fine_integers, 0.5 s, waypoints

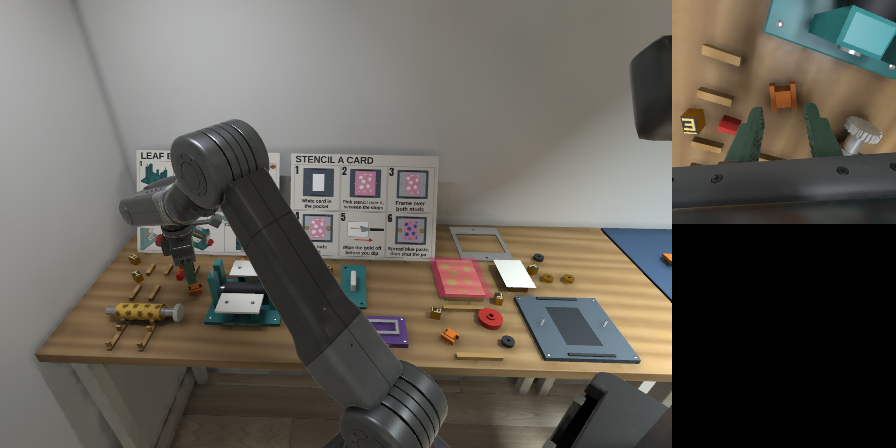R 676 64 64, 0 0 -100, -95 32 0, 37. Base. Camera -102 252 693, 63 -54 -56, -65 -76 0
67581,6445,6391,18257,-25558,-43,3745,0,0,0

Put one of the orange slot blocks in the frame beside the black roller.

67627,6354,2381,18261,-25560,-49,3745,-4,5,1
